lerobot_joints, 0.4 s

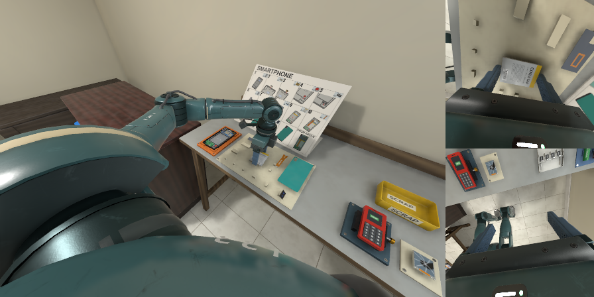R joints 113 77 -81 119 -69 114 -133, 330 -340 259, 0 0 -100, 0 -100 0, 110. L joints 76 43 -83 88 80 -87 141, 510 230 21, 0 -1 -100, 99 11 0, 76. Torso joints 351. Base. Camera 91 56 460, 54 49 -68, 67 -74 0
{"right_j1.pos": 112.7, "right_j2.pos": 76.8, "right_j3.pos": -81.4, "right_j4.pos": 119.1, "right_j5.pos": -69.2, "right_j6.pos": 113.8, "right_j7.pos": -132.9, "right_grip.pos": 100, "left_j1.pos": 75.9, "left_j2.pos": 43.3, "left_j3.pos": -82.5, "left_j4.pos": 88.2, "left_j5.pos": 80.1, "left_j6.pos": -87.2, "left_j7.pos": 141.0, "left_grip.pos": 69, "t1.pos": 350.9, "forward.pos": 0.0, "left.pos": 0.0, "turn_left.pos": 0.0}

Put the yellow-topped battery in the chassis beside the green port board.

{"right_j1.pos": 112.7, "right_j2.pos": 76.8, "right_j3.pos": -81.4, "right_j4.pos": 119.1, "right_j5.pos": -69.2, "right_j6.pos": 113.8, "right_j7.pos": -132.9, "right_grip.pos": 100, "left_j1.pos": 77.1, "left_j2.pos": 43.8, "left_j3.pos": -81.7, "left_j4.pos": 88.6, "left_j5.pos": 80.9, "left_j6.pos": -88.8, "left_j7.pos": 140.8, "left_grip.pos": 66, "t1.pos": 350.9, "forward.pos": -0.1, "left.pos": -0.1, "turn_left.pos": 0.0}
